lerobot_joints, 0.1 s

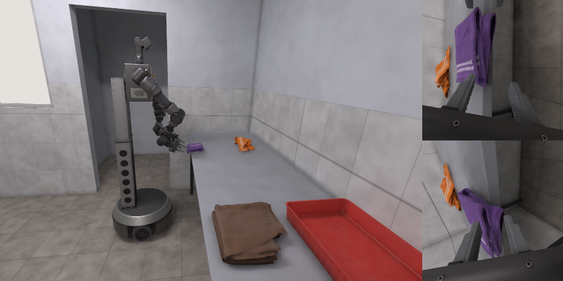R joints 46 1 -147 83 -83 -107 136, 383 -153 27, 88 15 -46, -45 -7 -89, 36. L joints 21 14 -110 79 55 -30 -51, 378 -14 21, 76 -44 -47, -41 24 -88, 52. Torso joints 934. Base. Camera 186 -1798 638, 25 92 -30, 97 -24 4
{"right_j1.pos": 45.9, "right_j2.pos": 0.6, "right_j3.pos": -147.2, "right_j4.pos": 83.0, "right_j5.pos": -82.7, "right_j6.pos": -106.7, "right_j7.pos": 135.7, "right_grip.pos": 33, "left_j1.pos": 20.9, "left_j2.pos": 13.6, "left_j3.pos": -109.6, "left_j4.pos": 78.7, "left_j5.pos": 55.4, "left_j6.pos": -30.1, "left_j7.pos": -50.6, "left_grip.pos": 47, "t1.pos": 934.4, "forward.pos": 0.0, "left.pos": 0.0, "turn_left.pos": 0.0}

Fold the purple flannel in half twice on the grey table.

{"right_j1.pos": 45.6, "right_j2.pos": 0.7, "right_j3.pos": -146.8, "right_j4.pos": 82.6, "right_j5.pos": -83.2, "right_j6.pos": -106.9, "right_j7.pos": 135.9, "right_grip.pos": 33, "left_j1.pos": 20.9, "left_j2.pos": 13.6, "left_j3.pos": -109.6, "left_j4.pos": 78.5, "left_j5.pos": 55.4, "left_j6.pos": -30.0, "left_j7.pos": -50.5, "left_grip.pos": 47, "t1.pos": 934.8, "forward.pos": 0.1, "left.pos": 0.0, "turn_left.pos": 0.0}
